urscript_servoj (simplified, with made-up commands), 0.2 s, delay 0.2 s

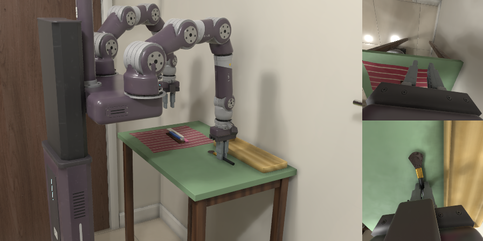R joints -10 63 13 98 1 6 -81, 428 -126 13, 0 0 -100, 100 -1 0, 11. L joints 24 49 24 77 0 29 -120, 469 373 98, 1 0 -100, 99 -10 1, 27. Torso joints 801. Base. Camera -473 -1275 597, 50 81 -29, 85 -52 2
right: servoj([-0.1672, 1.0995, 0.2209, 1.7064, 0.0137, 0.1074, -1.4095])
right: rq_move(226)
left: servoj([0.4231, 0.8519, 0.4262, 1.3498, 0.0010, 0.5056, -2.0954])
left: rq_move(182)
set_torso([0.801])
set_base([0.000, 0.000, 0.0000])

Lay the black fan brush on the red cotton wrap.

right: servoj([-0.2097, 0.9754, 0.2160, 1.7929, -0.0411, 0.1445, -1.3128])
right: rq_move(236)
left: servoj([0.4241, 0.8515, 0.4265, 1.3503, 0.0018, 0.5051, -2.0971])
